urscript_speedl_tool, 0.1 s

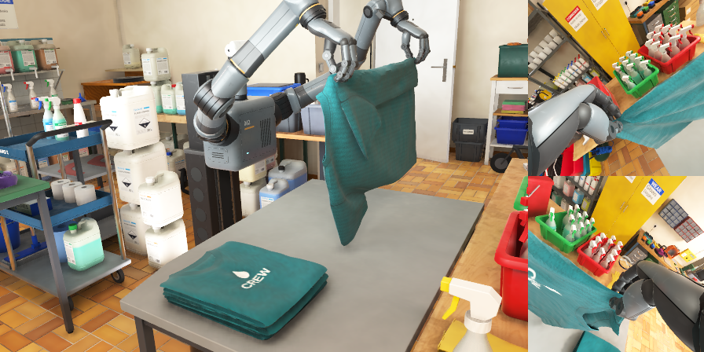R 175 88 1074, -2 100 1, 82 2 -57, 1, tips 17 43 121, 25 60 124, 6 61 124, -13 56 121. L 513 89 1566, -2 100 1, -82 -2 57, 1, tips 17 -43 121, 25 -60 124, 6 -61 124, -13 -55 121. Base. Camera 597, -2 29 96, 100 6 0

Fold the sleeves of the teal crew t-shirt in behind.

speedl(in_tool([-0.001, -0.034, 0.061, 0.12, 0.02, 0.00]), a=5) # right
rq_move(255) # right
set_thumb([0.000, 0.000, 0.000]) # right
set_index([0.000, 0.000, 0.000]) # right
set_middle([0.000, 0.000, 0.000]) # right
set_ring([0.000, 0.000, 0.000]) # right
speedl(in_tool([-0.001, 0.034, 0.057, -0.11, -0.03, 0.00]), a=5) # left
rq_move(255) # left
set_thumb([0.000, 0.000, 0.000]) # left
set_index([0.000, 0.000, 0.000]) # left
set_middle([0.000, 0.000, 0.000]) # left
set_ring([0.000, 0.000, 0.000]) # left
set_base([0.000, 0.000, 0.00])
